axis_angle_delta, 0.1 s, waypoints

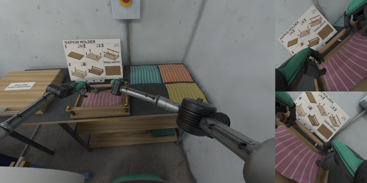R 607 99 70, 21 4 -98, 96 17 21, 22, tips 15 28 124, 23 66 125, 6 65 126, -10 40 66, -21 39 59. L 603 286 68, 21 -5 -98, -96 18 -21, 22, tips 15 -28 124, 24 -65 125, 6 -66 125, -10 -40 66, -22 -39 59. Base. Head -4 44. Camera 101 -6 593, 69 -5 -73, -7 -100 0

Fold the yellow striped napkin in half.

right position: 0.0 0.0 2.0; rotation: 0.04 -0.97 0.23 0.6; gripper: 2.3; thumb: 0.0 0.0 0.0; index: 0.0 0.1 0.0; middle: 0.0 0.1 -0.1; ring: 0.0 0.0 0.0; little: -0.1 0.0 0.0
left position: 0.0 0.0 2.0; rotation: 0.00 -1.00 0.00 0.6; gripper: 2.3; thumb: 0.0 0.1 0.0; index: 0.1 0.0 0.0; ring: 0.0 0.0 -0.1; little: 0.0 0.0 0.0
base: 0.1 0.0 0.0
